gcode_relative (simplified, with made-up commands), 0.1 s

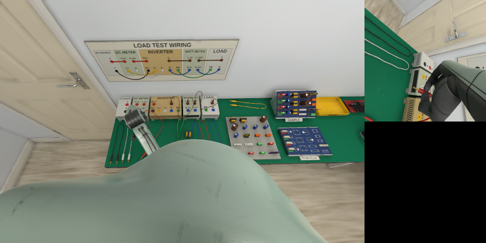R 451 362 138, 46 -21 -86, 27 96 -9, 0, tips 22 44 128, 25 66 131, 8 55 75, -14 52 66. Base. Head 15 61. Camera 93 17 888, 46 12 -88, 26 -97 0

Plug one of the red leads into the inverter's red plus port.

G91 G1 X15.1 Y-0.6 Z2.7 A-0.7 B-3.7 C-0.9 S0.0
M100 (thumb) 1.2 1.9 -2.0
M100 (index) 1.2 -1.8 -2.0
